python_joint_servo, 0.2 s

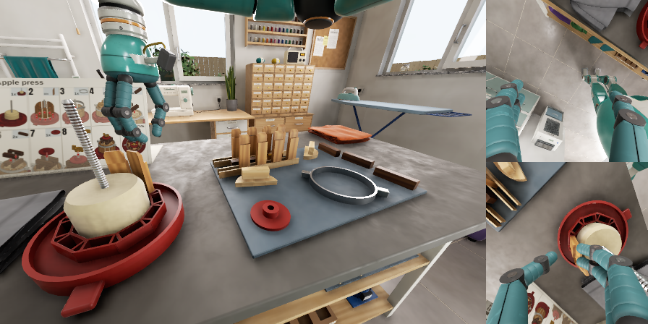R joints 88 45 -65 79 92 -94 -70, 527 -131 987, -3 5 -100, -53 85 6, 29, tips 0 -24 145, 12 22 146, -12 22 146. L joints 98 112 -58 120 -58 108 -52, 275 392 1181, 0 0 -100, 0 -100 0, 126, tips 0 75 145, 12 -74 147, -12 -74 147. Torso joints 483. Base. Head -42 26. Camera 176 -62 1071, 67 -61 -44, -67 -74 0
right.servo_j([1.541, 0.789, -1.134, 1.381, 1.602, -1.640, -1.215])
right.gripper.move(0.029)
right.move_thumb(0.000, -0.024, 0.145)
right.move_index(0.012, 0.022, 0.146)
right.move_middle(-0.012, 0.022, 0.146)
left.servo_j([1.710, 1.953, -1.012, 2.088, -1.005, 1.888, -0.915])
left.gripper.move(0.126)
left.move_thumb(0.000, 0.075, 0.145)
left.move_index(0.012, -0.074, 0.147)
left.move_middle(-0.012, -0.074, 0.147)
torso.move(0.483)
base.move(0.000, 0.000, 0.000)
head.move(-0.738, 0.452)

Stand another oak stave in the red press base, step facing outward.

right.servo_j([1.509, 0.924, -1.137, 1.478, 1.609, -1.640, -1.410])
right.move_index(0.012, 0.023, 0.146)
right.move_middle(-0.012, 0.023, 0.146)
left.servo_j([1.707, 1.951, -1.014, 2.088, -1.007, 1.887, -0.916])
head.move(-0.737, 0.452)
